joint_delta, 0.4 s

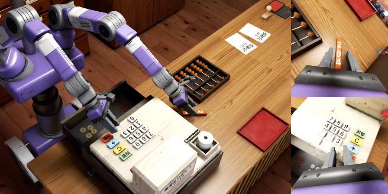R joints -40 48 -41 85 41 28 118, 635 -23 1033, 54 27 -80, 62 -77 16, 24. L joints -1 64 -24 58 138 -27 74, 712 356 901, 51 41 -76, 72 -68 12, 42. Torso joints 219. Camera 1286 -507 2152, -46 46 -76, 68 74 3

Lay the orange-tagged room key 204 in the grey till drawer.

R352443446679408468465499 L513525503477499505503460
